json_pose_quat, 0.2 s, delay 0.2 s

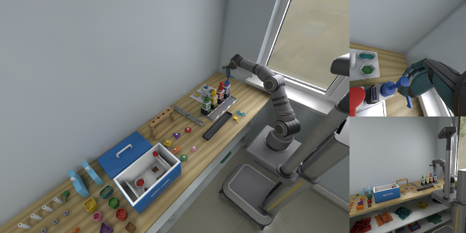R 614 -237 235, -1 0 -100, 65 -76 0, 26, tips 13 19 104, 20 56 106, 5 58 105. Base. Camera 30 867 1059, 52 -44 -74, -70 -71 -6
{"arm": {"position": [0.614, -0.237, 0.235], "rotation": [0.001, 0.938, 0.347, -0.003], "gripper": 0.026, "thumb": [0.013, 0.019, 0.104], "index": [0.020, 0.056, 0.106], "middle": [0.005, 0.058, 0.105]}, "base": [0.000, 0.000, 0.000]}

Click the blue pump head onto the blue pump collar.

{"arm": {"position": [0.613, -0.237, 0.217], "rotation": [0.005, 0.940, 0.342, 0.003], "gripper": 0.011, "thumb": [0.014, 0.029, 0.102], "index": [0.019, 0.052, 0.105], "middle": [0.005, 0.054, 0.103]}}
